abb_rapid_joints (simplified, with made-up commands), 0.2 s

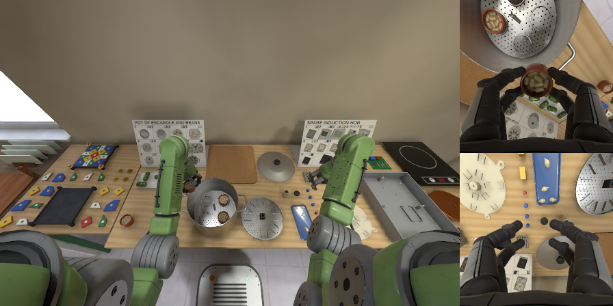R joints 30 -13 81 43 121 146 1, 456 -412 201, 0 0 -100, 0 100 0, 43, tips 18 -30 146, 18 30 146, -18 30 146, -18 -30 146. L joints -2 -23 75 67 104 165 56, 455 185 194, 0 1 -100, -63 78 1, 34, tips 19 25 146, 18 -25 146, -18 -26 146, -18 27 146. Torso joints 838. Base. Head 0 49. Camera 112 0 821, 65 0 -76, 0 -100 0
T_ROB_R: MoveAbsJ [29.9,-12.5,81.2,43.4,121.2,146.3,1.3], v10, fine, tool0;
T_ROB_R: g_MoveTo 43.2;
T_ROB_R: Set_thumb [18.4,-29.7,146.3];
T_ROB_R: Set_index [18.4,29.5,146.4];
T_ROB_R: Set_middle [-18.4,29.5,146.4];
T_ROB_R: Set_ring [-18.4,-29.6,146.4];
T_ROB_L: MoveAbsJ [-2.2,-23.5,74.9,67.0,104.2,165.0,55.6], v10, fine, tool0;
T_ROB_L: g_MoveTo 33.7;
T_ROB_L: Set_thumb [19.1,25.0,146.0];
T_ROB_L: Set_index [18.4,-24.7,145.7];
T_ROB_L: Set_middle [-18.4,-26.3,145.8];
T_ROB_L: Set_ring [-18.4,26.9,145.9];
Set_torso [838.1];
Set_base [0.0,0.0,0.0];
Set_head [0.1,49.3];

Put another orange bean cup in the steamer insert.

T_ROB_R: MoveAbsJ [29.9,-12.6,81.3,43.4,121.3,146.4,1.3], v10, fine, tool0;
T_ROB_R: g_MoveTo 43.6;
T_ROB_R: Set_thumb [18.4,-29.9,146.3];
T_ROB_R: Set_index [18.4,30.4,146.2];
T_ROB_R: Set_middle [-18.4,30.4,146.2];
T_ROB_R: Set_ring [-18.4,-29.5,146.3];
T_ROB_L: MoveAbsJ [-9.2,-22.9,72.8,68.4,104.5,165.3,67.1], v300, fine, tool0;
T_ROB_L: g_MoveTo 19.0;
T_ROB_L: Set_thumb [18.4,8.4,140.4];
T_ROB_L: Set_index [18.4,-0.4,136.7];
T_ROB_L: Set_middle [-18.4,-1.3,137.3];
T_ROB_L: Set_ring [-18.4,1.6,137.3];
Set_base [-0.1,-0.1,0.0];
Set_head [-0.1,49.3];
